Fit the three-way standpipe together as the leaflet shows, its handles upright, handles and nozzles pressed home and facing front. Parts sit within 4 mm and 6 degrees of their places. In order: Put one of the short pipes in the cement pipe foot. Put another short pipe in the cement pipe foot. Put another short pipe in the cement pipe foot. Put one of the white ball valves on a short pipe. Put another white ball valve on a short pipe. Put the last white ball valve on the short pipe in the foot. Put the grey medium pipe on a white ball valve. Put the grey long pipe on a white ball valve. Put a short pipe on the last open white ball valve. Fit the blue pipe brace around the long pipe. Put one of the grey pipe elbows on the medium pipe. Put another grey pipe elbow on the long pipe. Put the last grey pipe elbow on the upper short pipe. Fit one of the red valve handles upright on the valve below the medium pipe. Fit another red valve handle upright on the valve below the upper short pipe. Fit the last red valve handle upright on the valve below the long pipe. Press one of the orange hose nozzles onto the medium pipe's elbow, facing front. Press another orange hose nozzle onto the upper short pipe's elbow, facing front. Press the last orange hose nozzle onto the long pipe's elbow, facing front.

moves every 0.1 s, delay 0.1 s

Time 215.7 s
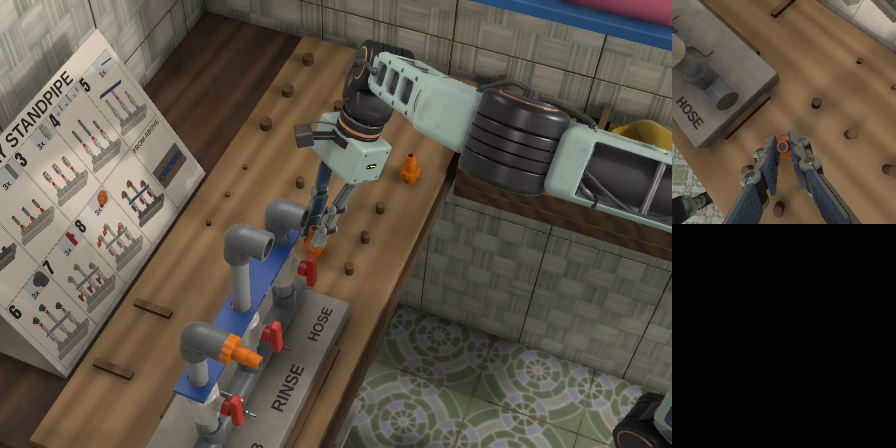C551 R499772467466591475441500581015e550669412

R502472495507494501500
R501479491511490501500
R499485488513489501500
R499489488514489501500
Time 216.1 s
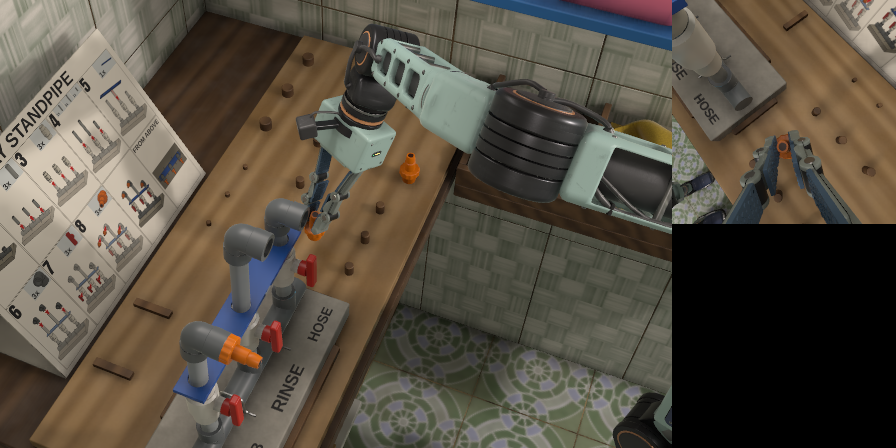C551 R499761465466593483433489573015e551661403

R498491488514488502500
R498492487514488502500
R498491488513489502500
R499491488512490501500
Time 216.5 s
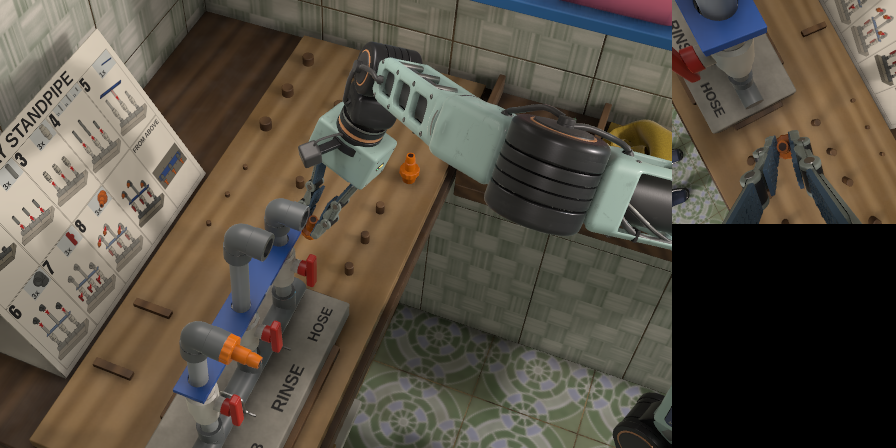C551 R498757459466594497422474557015e553656389

R499492491509492501500
R499495493506495501500e503499484
R499498497503497500500
hold
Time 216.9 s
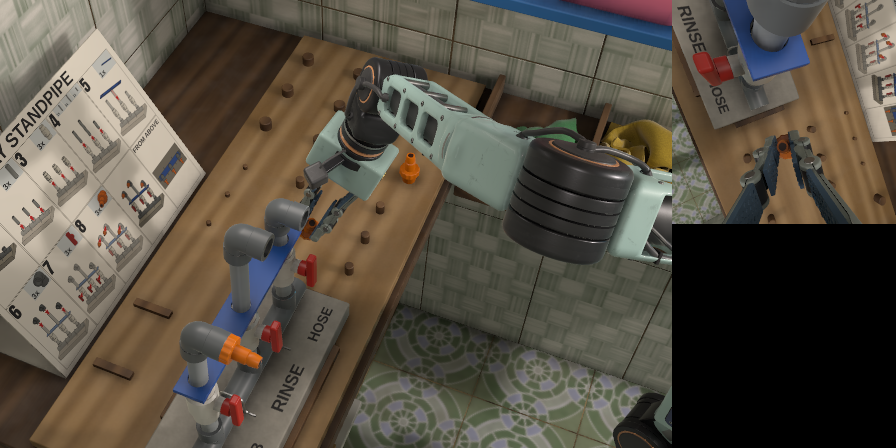C551 R498754456465593505417466544015e555653379

R500500500
hold
hold
hold
B499498500
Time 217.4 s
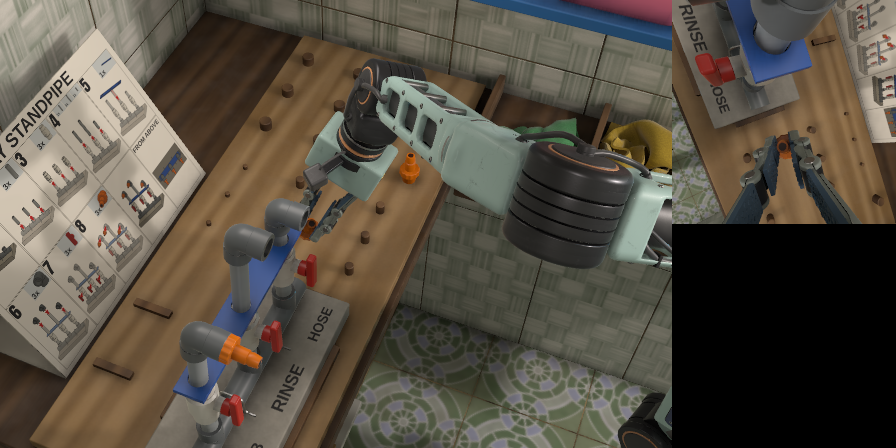C551 R498754456465594505417467544015e555654378

B493492500
B485484500
R502499500500500501500 B477476500
B473471499
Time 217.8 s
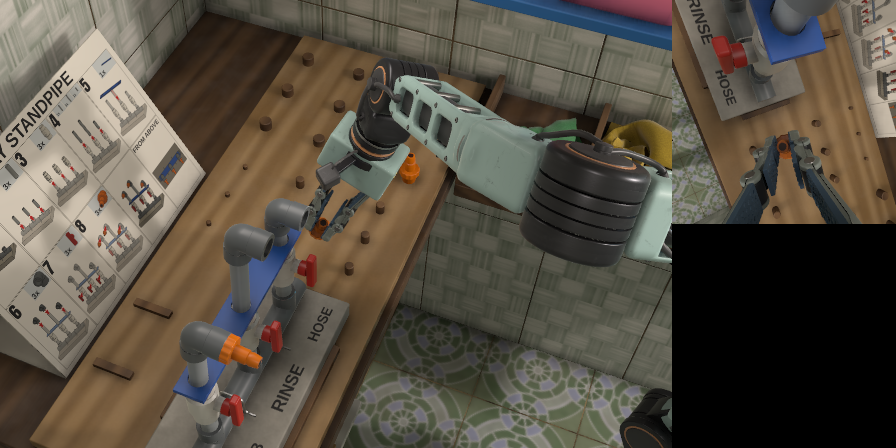C551 R504754457465594505416467544015e559654379

B473470499
B475473500
B480479500
B487486500
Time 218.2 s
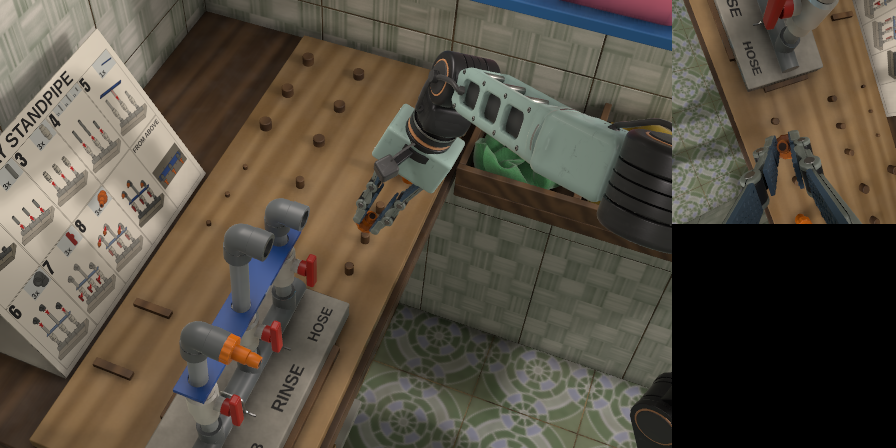C551 R521754459464593505417466544015e576653381

hold
hold
hold
hold
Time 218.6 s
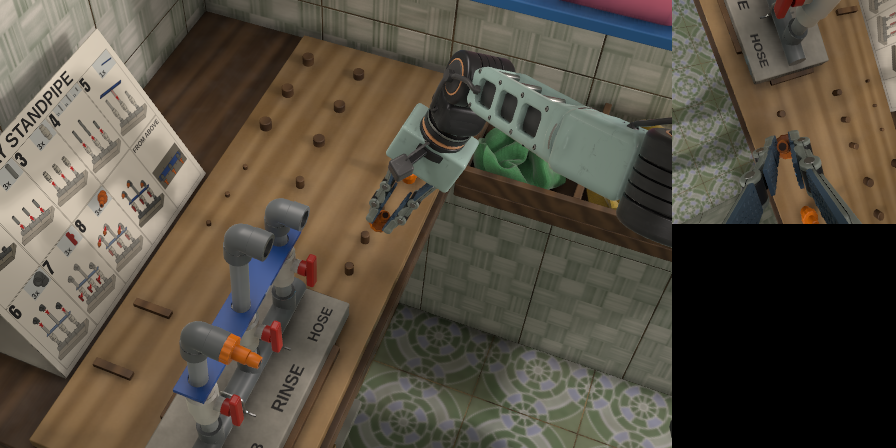C551 R524754459465593505417466544015e581653382

hold
hold
R501494494504497500500
R502488487509493501500
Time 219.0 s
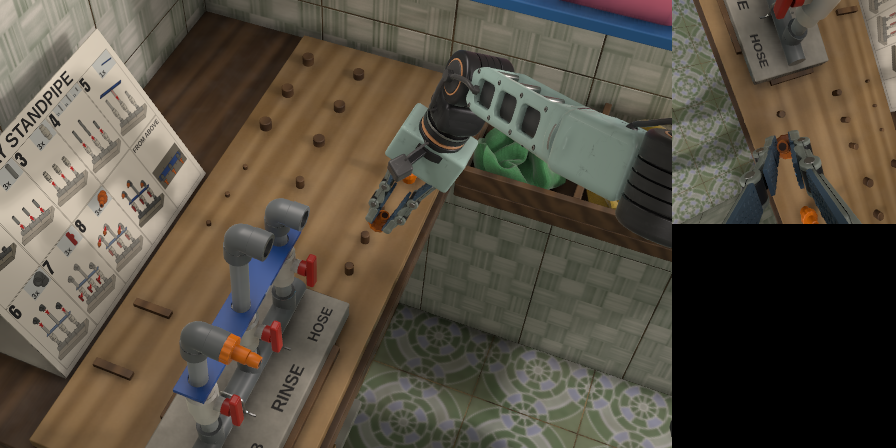C551 R524754459465593505417466543015e581654382

R502484482512490502500
R501483482514488502500
R501484484514488502500
R501485484514488502500
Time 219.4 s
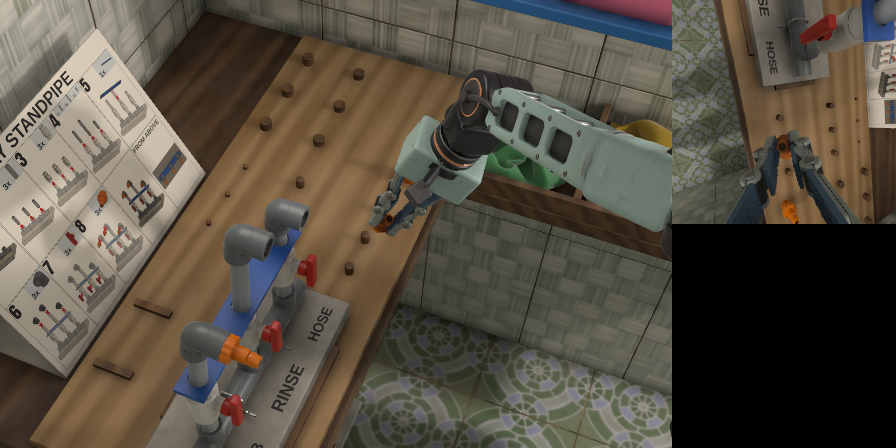C551 R524746451460590518412457520015e588648366

R501487485515488501500
R500488486515488502500e517500470
R500489487515488502500
R500490489514488502500
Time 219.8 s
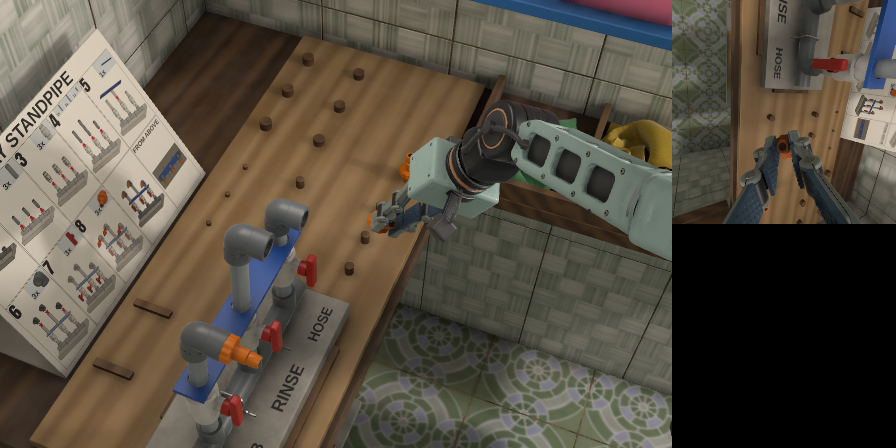C551 R525741445454584528412453496015e594647356

R500491489514488502500
R500492490514488502500
R499492490515488502500e513516473
R499492491515488502500e511524472
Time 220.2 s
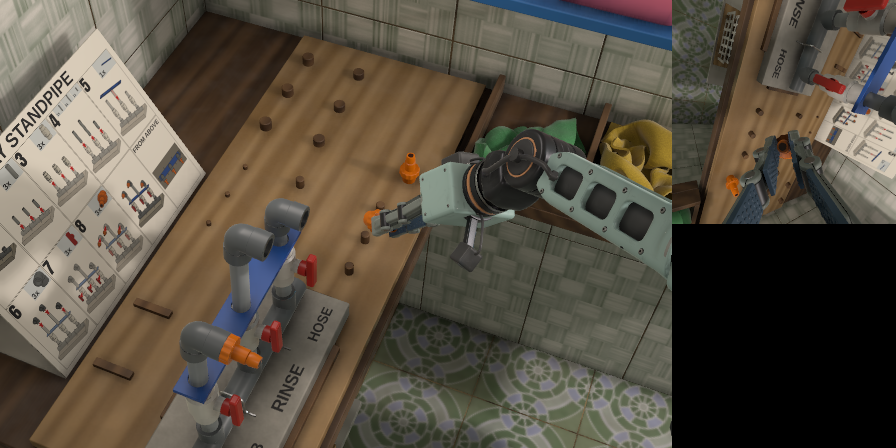C551 R524737440445575537417455467015e602650343

R499493491515488502500e511528472
R498494492514488502500e510532473
R498494492514488502500
R498493492515488502500
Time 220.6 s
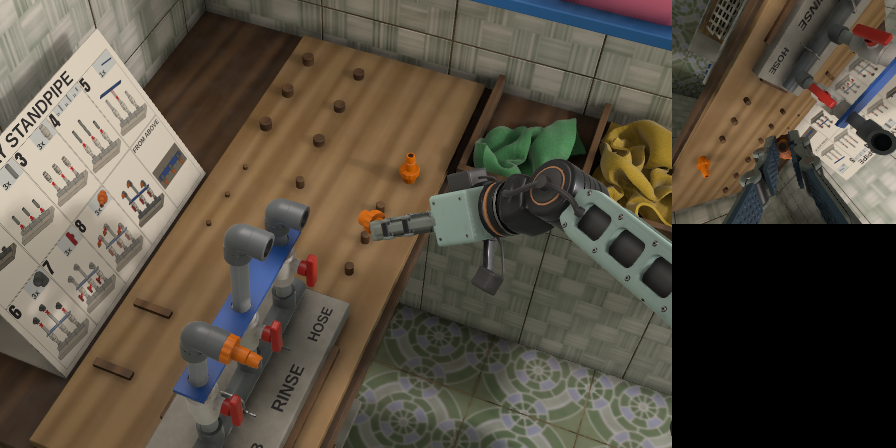C551 R524734437438567541424462447015e605660334

R499493491515488503500
R498493490514488503500
R497492490514487502500
R497491490515488502500
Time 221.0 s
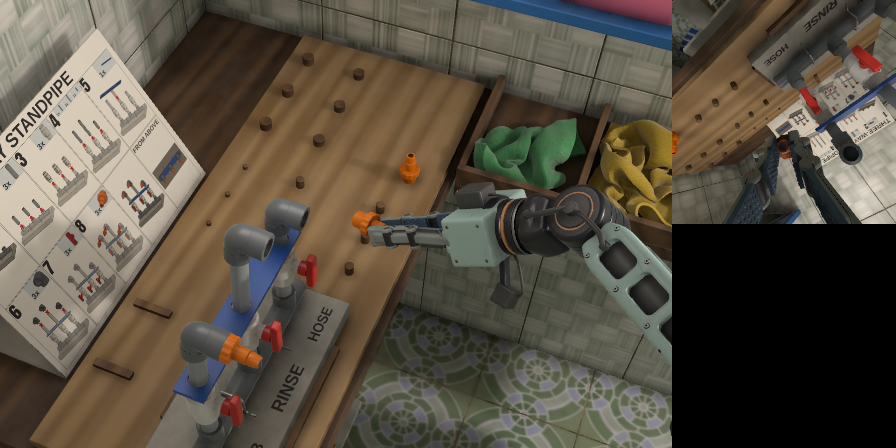C551 R523731433428555542437474427015e609677325

R496491488514488502500
R494489485514488502500
R489484482514488502500e513533493
R484480480513489502500
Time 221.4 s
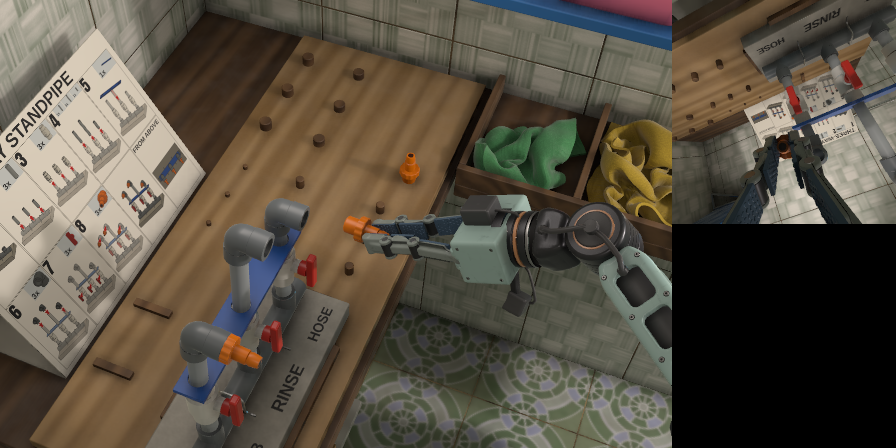C551 R521727427420545539452491413015e614692321

R480485487508493502500
R480492498504497501500
R487497502
hold
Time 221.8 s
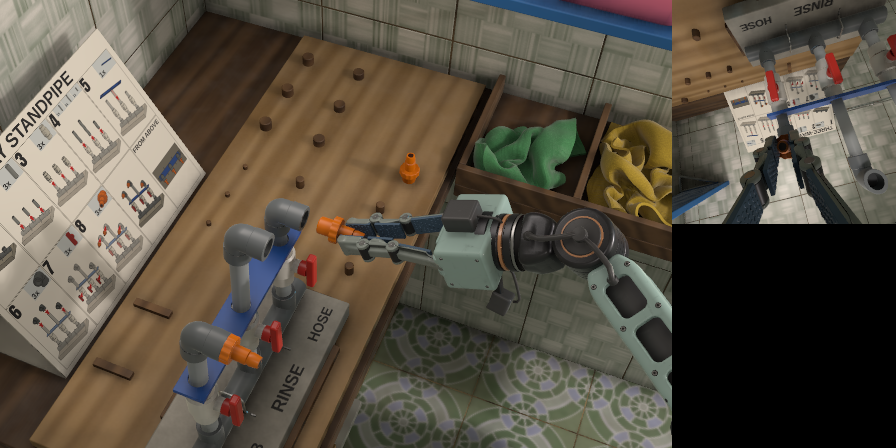C551 R512721423416540537460500408015e614698321

hold
hold
hold
R500500501e499489499
Re499476498
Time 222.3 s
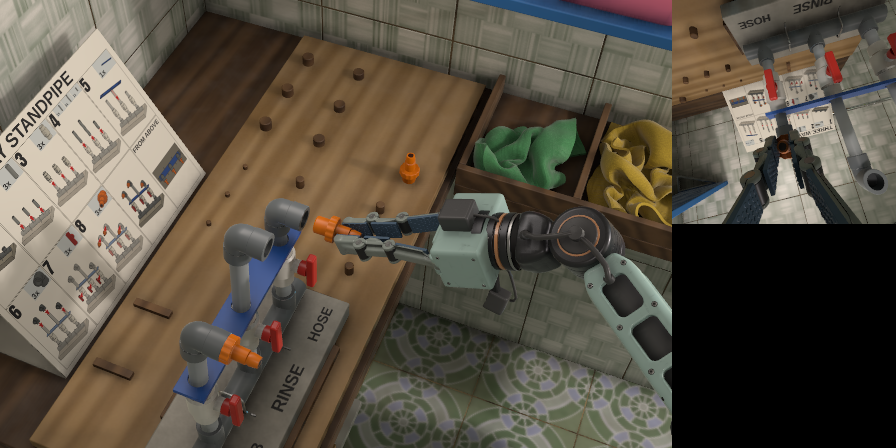C551 R512721423416540537460500408015e614698321

Re498470500
Re498467502
Re498470503
R497500502e496478504
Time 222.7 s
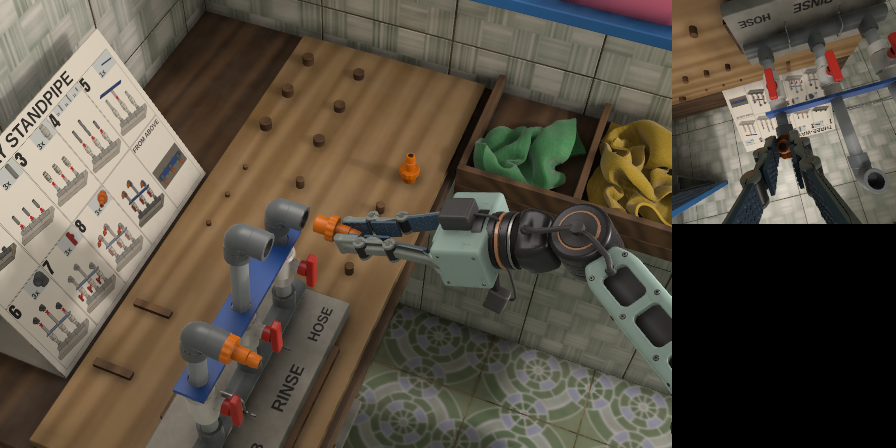C551 R512721424416539536460500408015e614687321

R493499505500501500500
R491500505
R492500503
R493499503499501499500
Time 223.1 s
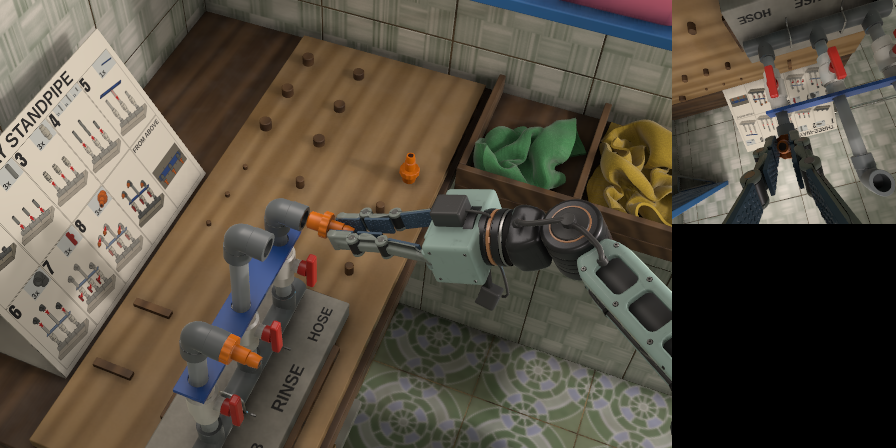C551 R510721425416540537460500408015e611681323

R492499503498501497500
R489496504497500493500
R486492505495500488500
R483490507494500484500
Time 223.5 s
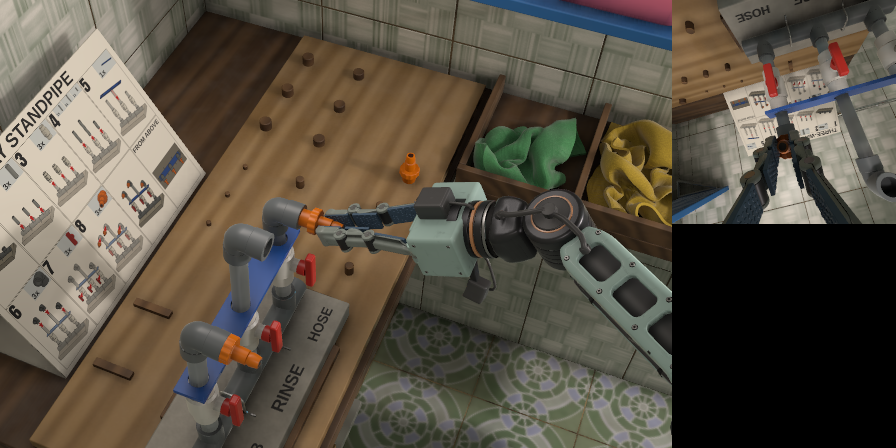C551 R506720427418545537459500409015e608674327

R481490507493500484500e487437543
R481490507494500485500e487456541
R483491507495500487500
R485495507496500490500
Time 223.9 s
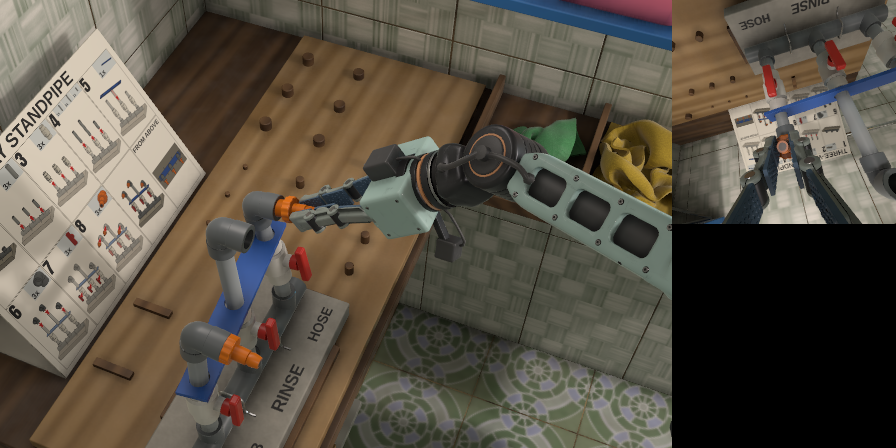C551 R498715430431565531458500409015e603648344

R486498507497500492500
R486500506497500493500
R487500505497500494500
R488502505498499495500
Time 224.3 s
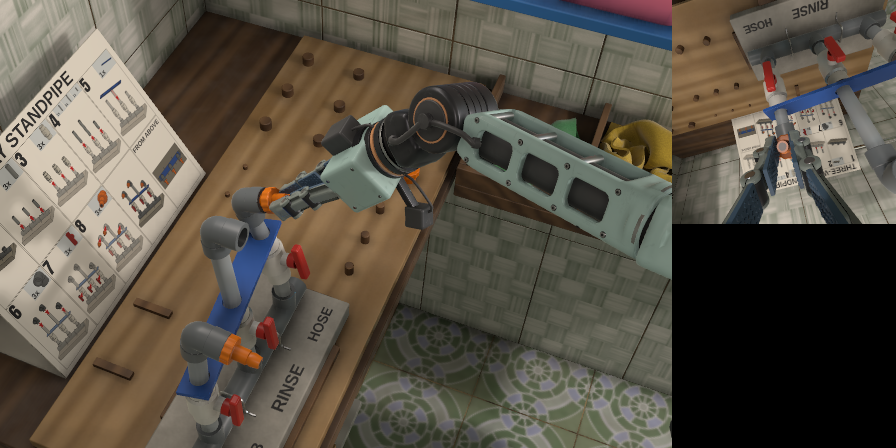C551 R492714433441576527458500409015e596648353

R489503505499499496500
R488504504499500497500
R488505505499500497500
R488506505499500498500
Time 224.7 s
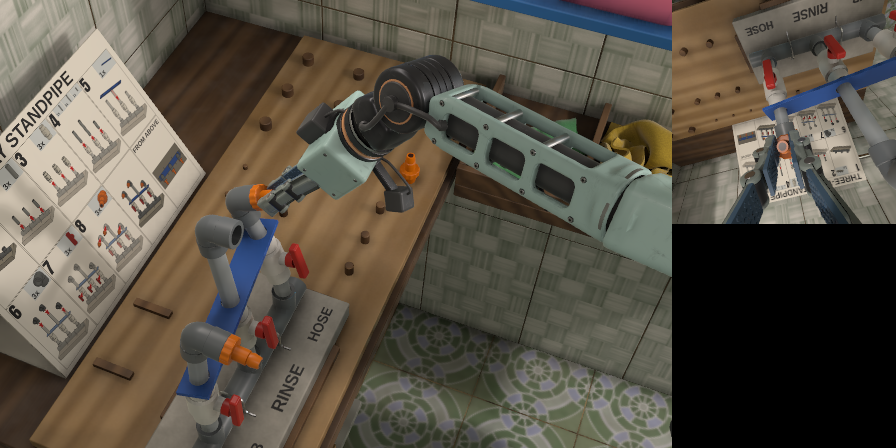C551 R488713434447581525459501409015e590651359

R489507504
R498507500501500504500
R509506495503500509500
R517506491505500512500
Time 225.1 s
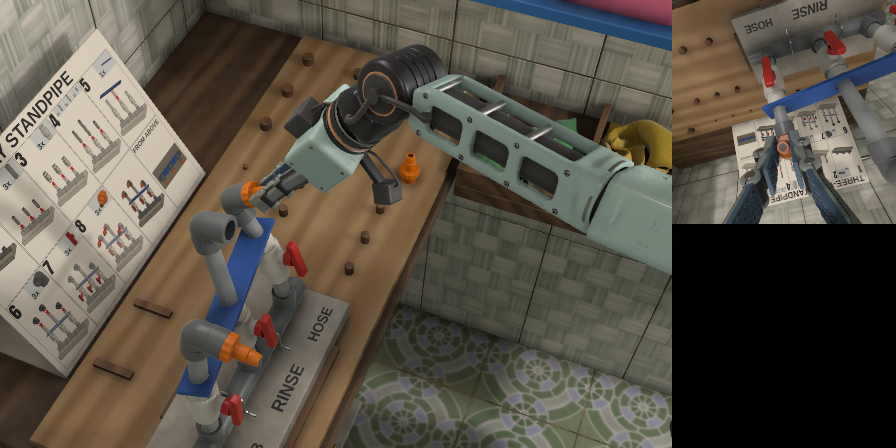C551 R486713435447581524458500409015e589651361

R521506490506500513500
R522507490506500513500e526490474
R523509491506500514500e521505471
R522512493506501514500e515529462
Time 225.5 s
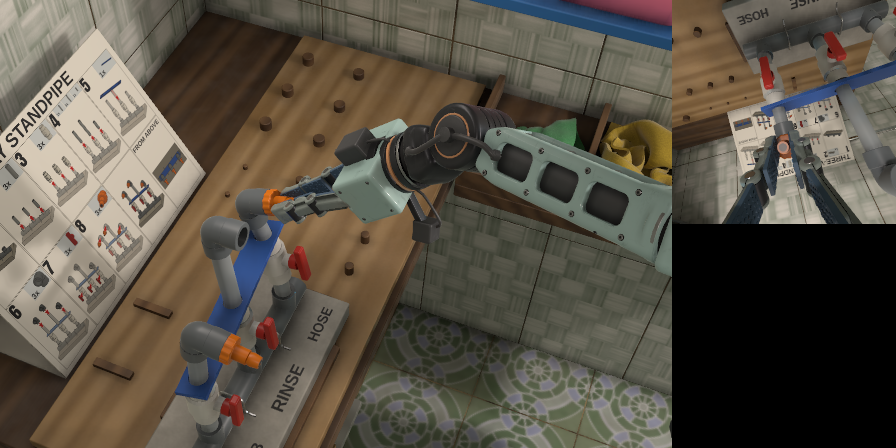C551 R495715431430564531459499409015e603646345

R521513494507501515500
R519513493508501516500
R518512493508501517500
R517511493507500517500
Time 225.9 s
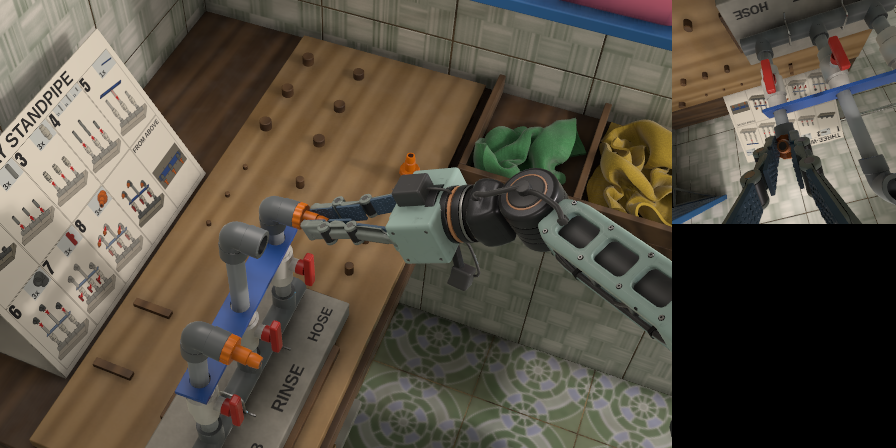C551 R504721427418543538458500409015e608675326

R516511494507500517500
R513509495506500514500
R510507496505500510500e519547495
R506504498502500506500
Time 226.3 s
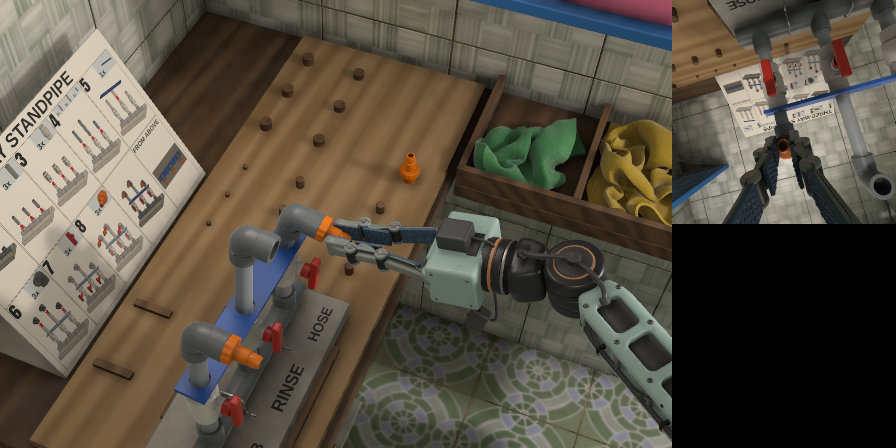C551 R510725425411522540458499409015e616701321

hold
R500500500500500500500
hold
hold
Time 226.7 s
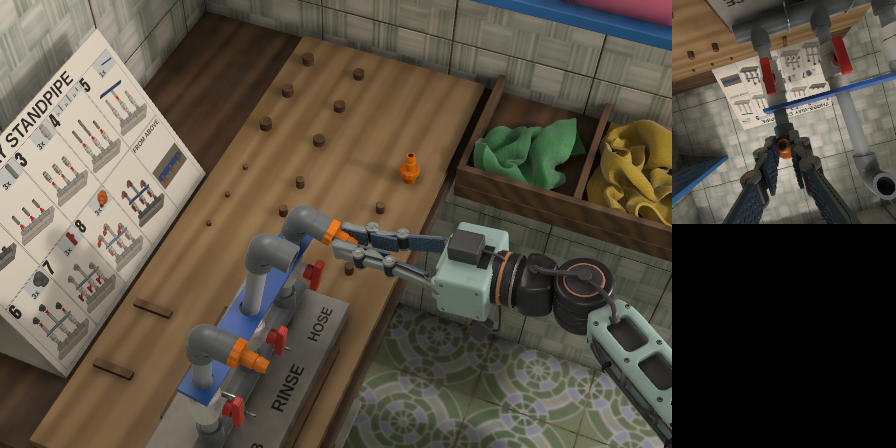C551 R511726424410516541458499409015e619706320

hold
hold
hold
R500500500500500500530
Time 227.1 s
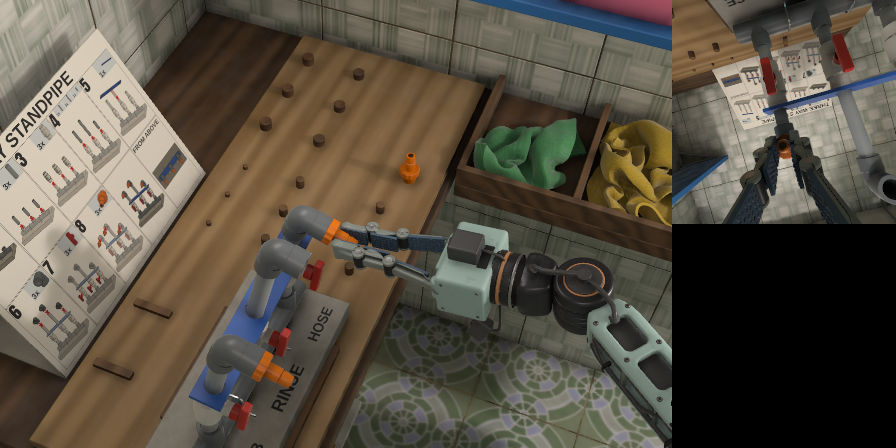C551 R511726424410516541458499409015e618706320

hold
hold
hold
hold
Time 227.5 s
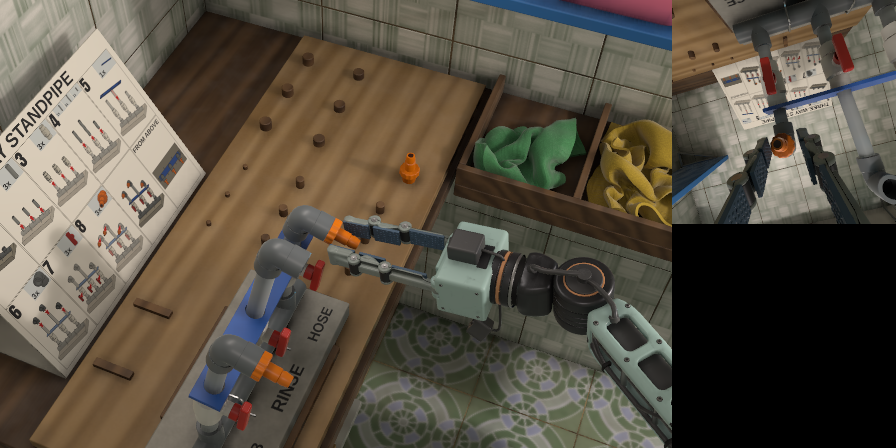C551 R511726424410516541458499409044e618706320

hold
hold
Re497491500
Re493476500
Re490465501
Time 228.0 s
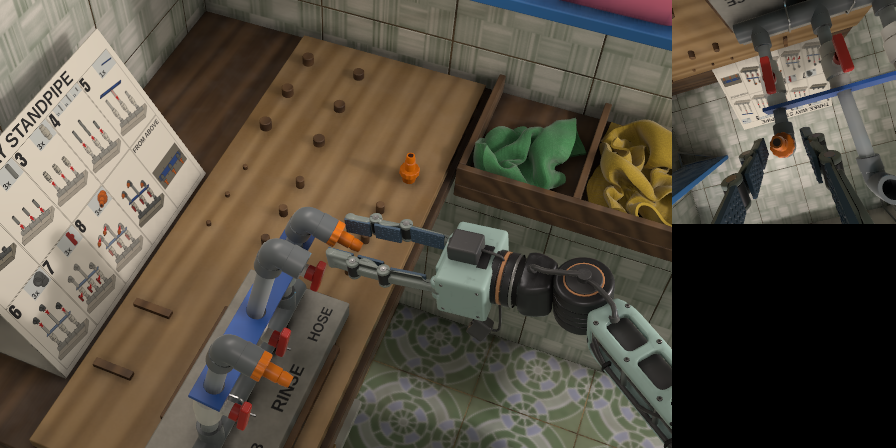C551 R511726424410516541458499409046e618705320

Re490463502
Re489462505
Re489461507
Re489462509
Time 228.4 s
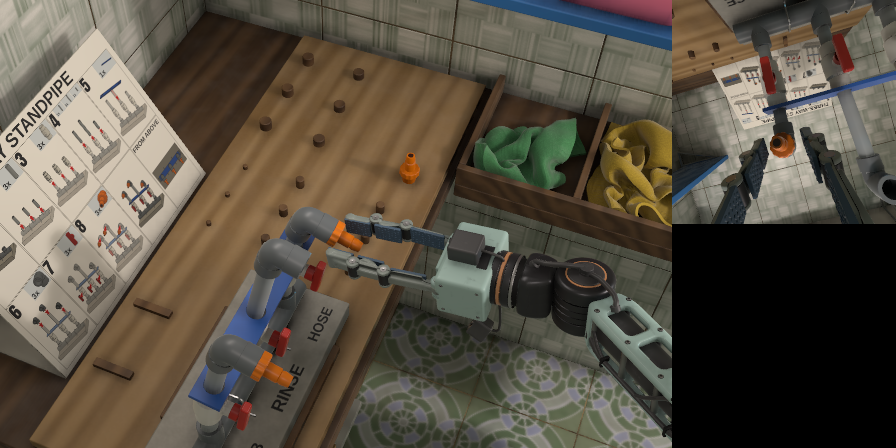C551 R511726424410516541458499409046e614690321

R502497499e492464510
R509486496e504468503
R517476494e516470496
R522468491e524467494
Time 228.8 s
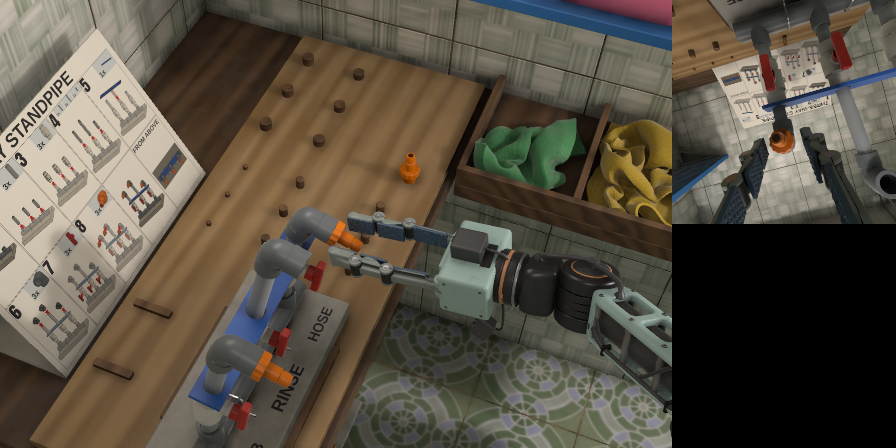C551 R513723424410516541459499409046e612675324

R523470495497503502500e525466496
R519483507490509508500e516479498
R514497518484515513500e505498498
R509507524481518515500e499514495
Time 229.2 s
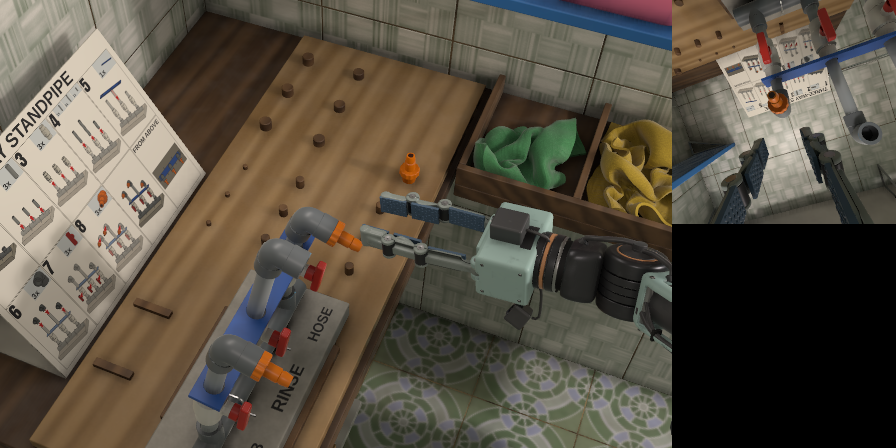C551 R523712424413514547451487414046e621662322

R506511524480519516500e496522495
R506513525480519516500e495522496
R506513524480519516500e495519497
R506514525480519516500
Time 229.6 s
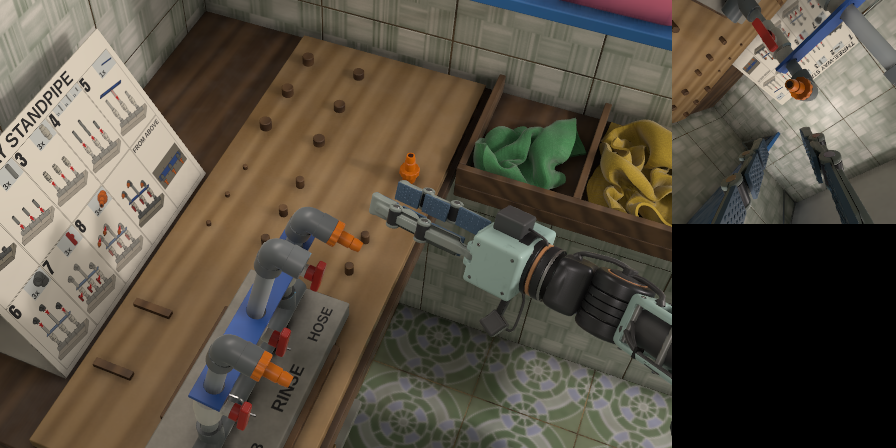C551 R526716434426511566438451439046e619670320

R505514524479519515492
R505514525479519515500
R506513524480519515500
R504513521481517515500e499573497
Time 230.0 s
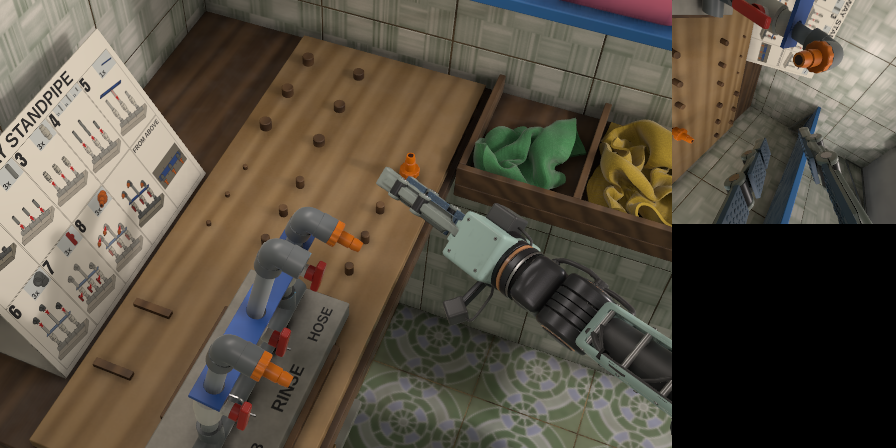C551 R528722444442516580440426471037e616677321

R503513518482516514500e497573505
R504513521482517514500e488548513
R506515525480518515500e479519517
R506519526479518515500
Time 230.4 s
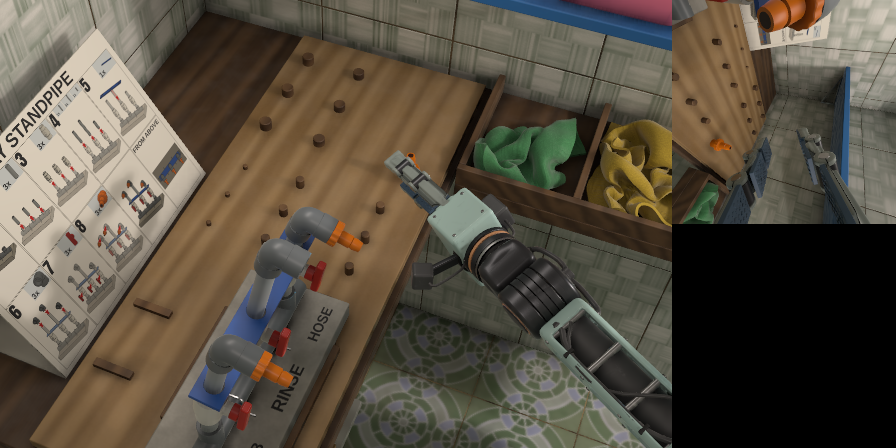C551 R530727453459528587456411508038e613704323

R505517525479519516500
R505517526480519516500
R504517526480518515500e469484526
R504518526480518515500e468479530
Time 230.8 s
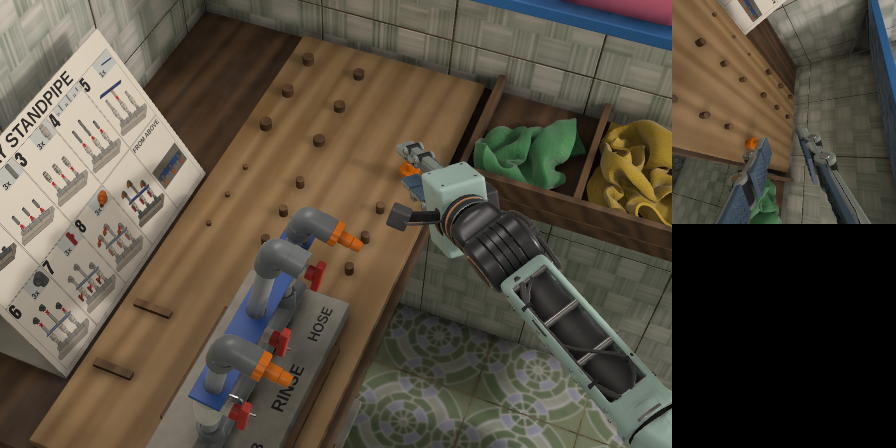C551 R533735464475546585486411544038e601701332

R505518526480518515500e470476531
R505519527479518516500
R504519527480518516500
R504520528480519516500
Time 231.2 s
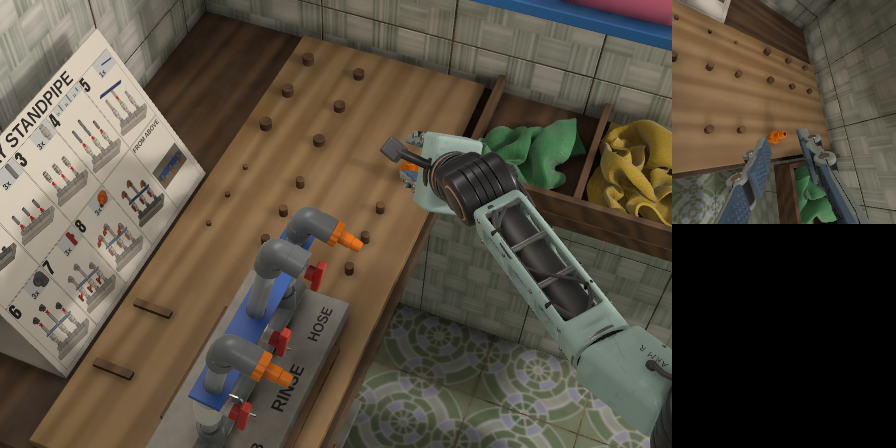C551 R535743475484566574522430568038e588692346

R504520528480518516500e476478547
R503520529479518516500e479478550
R503521528480518516500e482479554
R503521528480518515500e486483554
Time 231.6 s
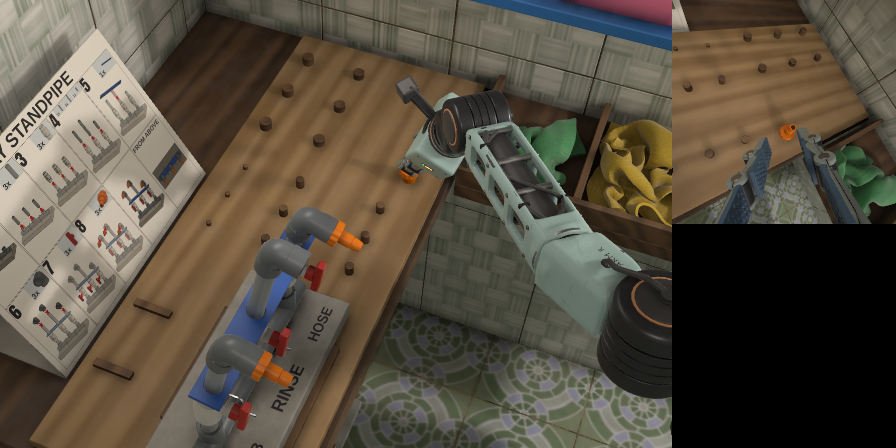C551 R537752488484581556556461573038e577682367

R503520527481516514500e490487553
R503515521486513512500e494491543
R502510515490509509500e497495531
R501505507495504504500e499497516
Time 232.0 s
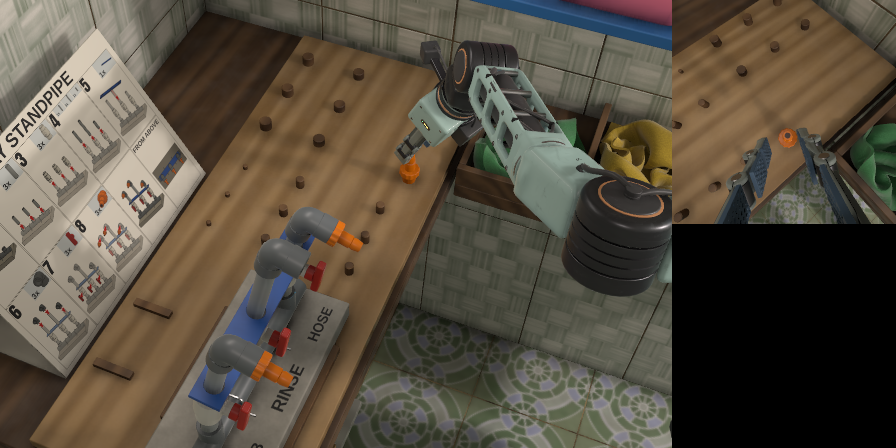C551 R538760499477590538578494562038e573676389

R500502502498501501500e500499505
hold
hold
R500509501
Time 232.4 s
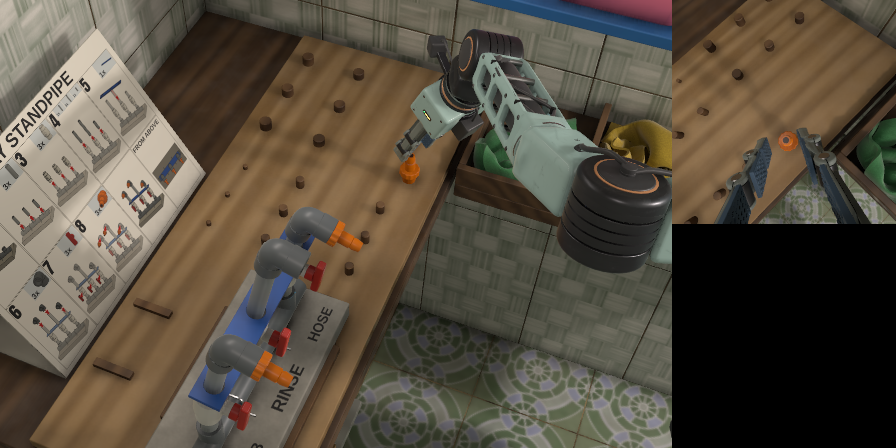C551 R538762501475591534581500559038e573676393

R500518503
R499522504
R498520504
R497515503
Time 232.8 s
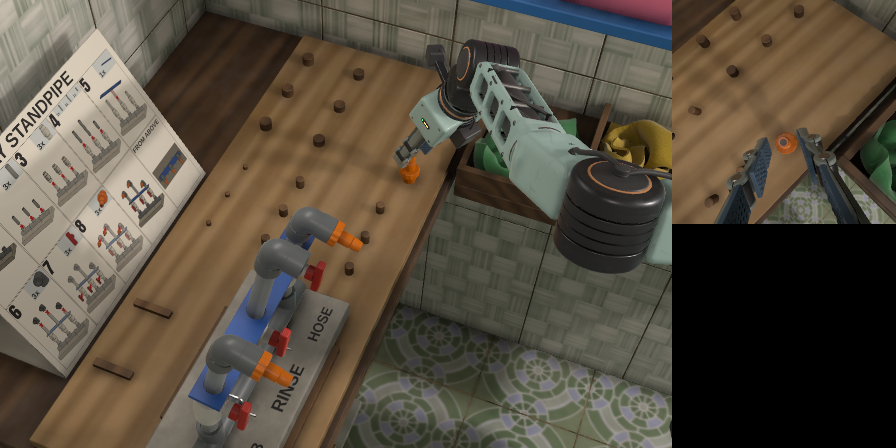C551 R538768502475591534581500559038e572678395

R498511502
hold
R500501500
Re500503497
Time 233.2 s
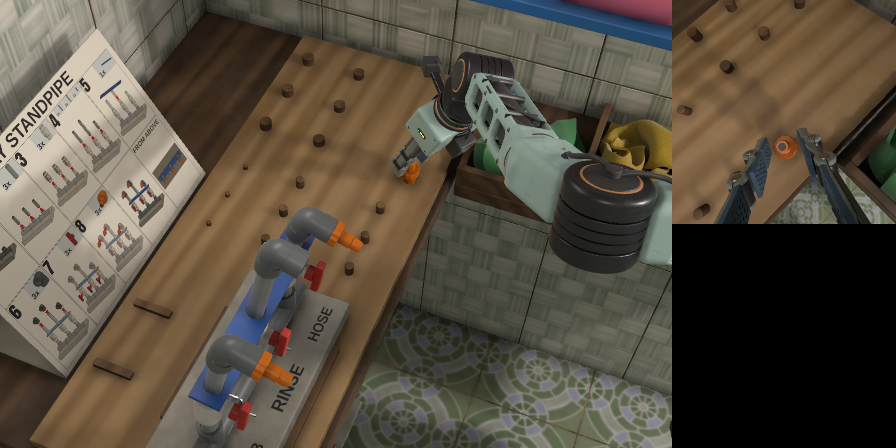C551 R537773503475591534581500559038e572681397

R500500500500500500462
hold
hold
hold
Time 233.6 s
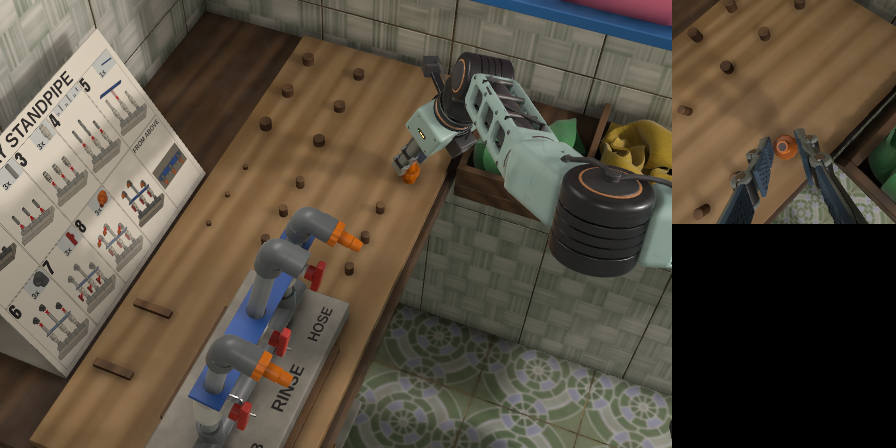C551 R537773503475591534581500559025e572682397

hold
hold
hold
hold
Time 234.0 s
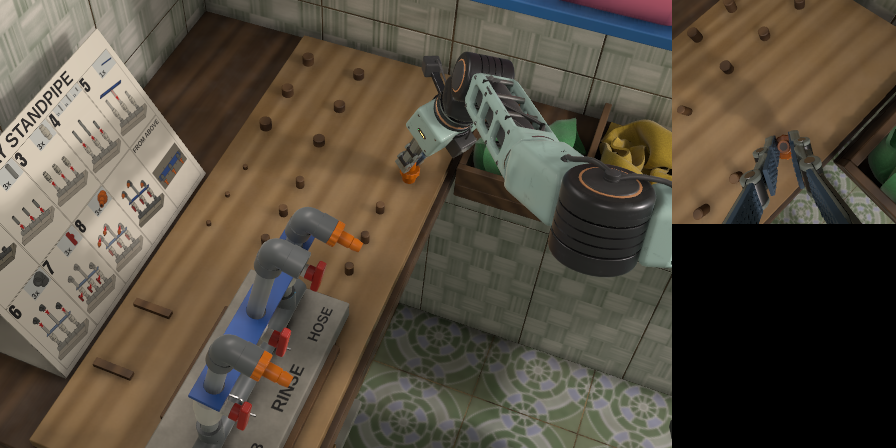C551 R537773503475591534581500559016e572682397

Re501490502
Re503474510
Re506462517
Re508462522
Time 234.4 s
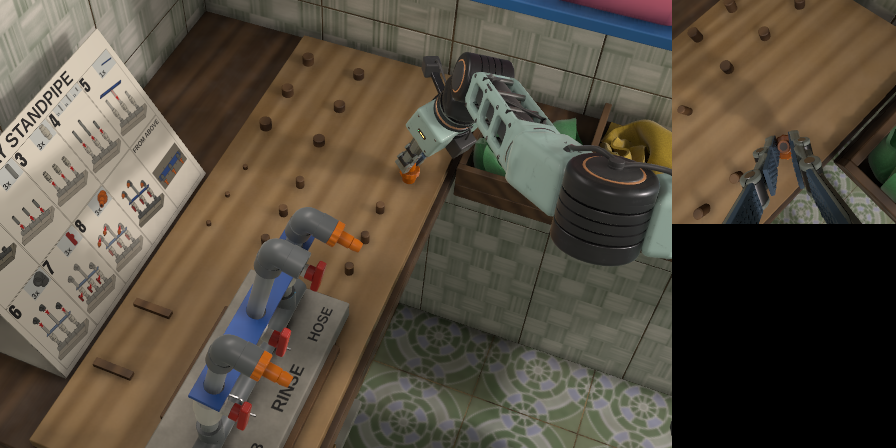C551 R537773503475591534581500559016e573677399

R501500500e510464523
Re512467524
Re513470526
Re514474525
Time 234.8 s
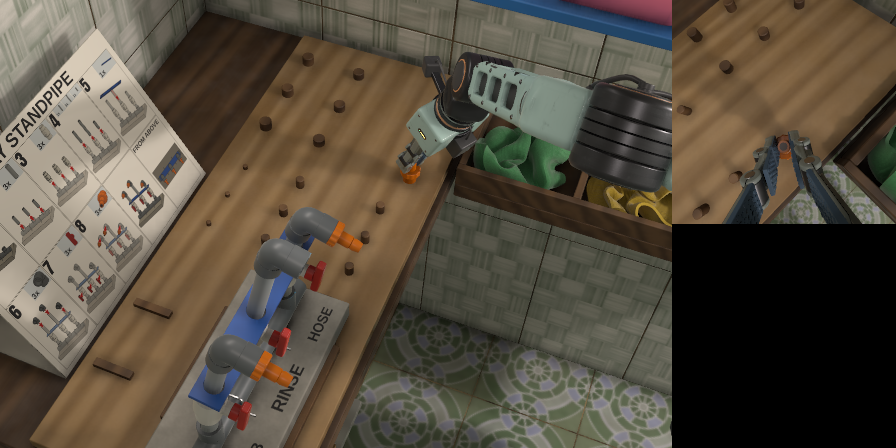C551 R537773503475591534581500559015e577661408

Re514478525
Re513482523
Re513484522
Re512488520
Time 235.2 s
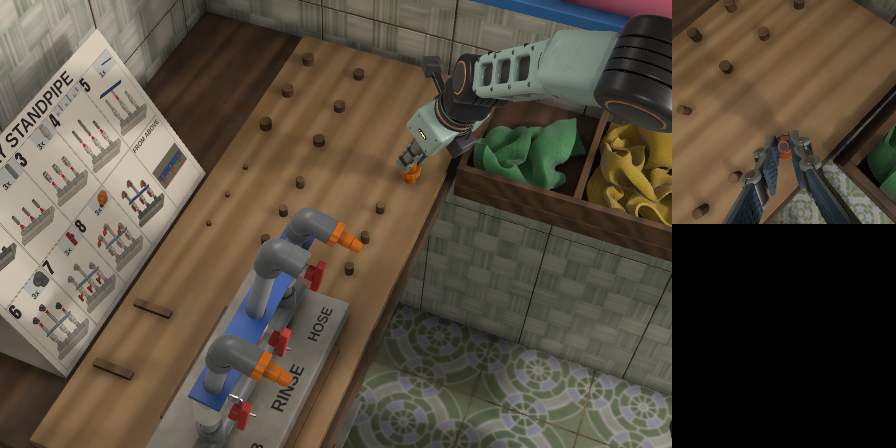C551 R538773503475590534581500559015e583651419

Re511490518
Re510492517
Re510493516
R500500500e508495513
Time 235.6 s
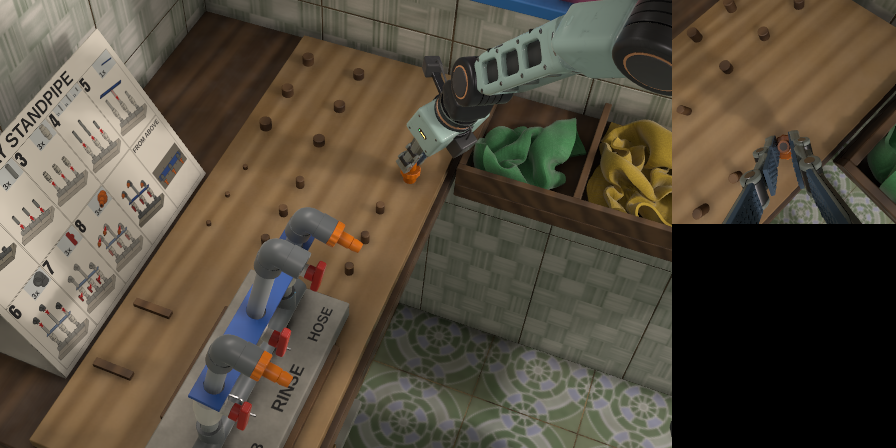C551 R538773503475590534581500559015e589646428

Re508496513
Re508496513
Re507497512
Re507497511
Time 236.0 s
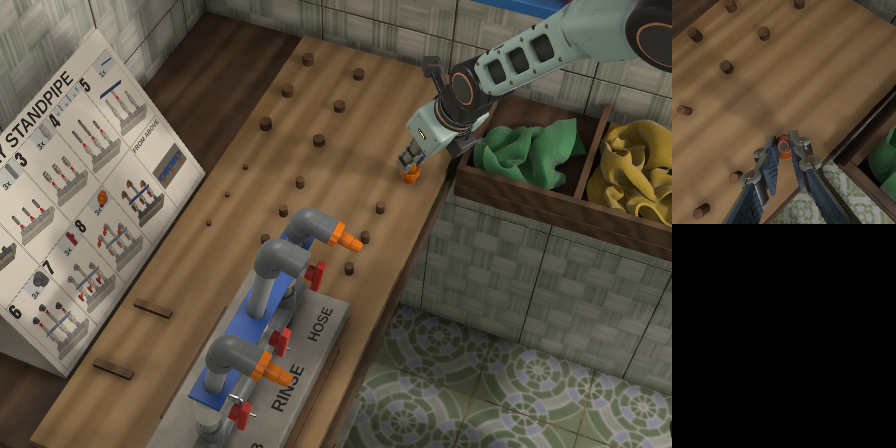C551 R537772503475590535581500559015e592645432

R500501499e507498510
R499500499e506498509
R501490497501499499500e506491501
R502477493502498498500e506483489
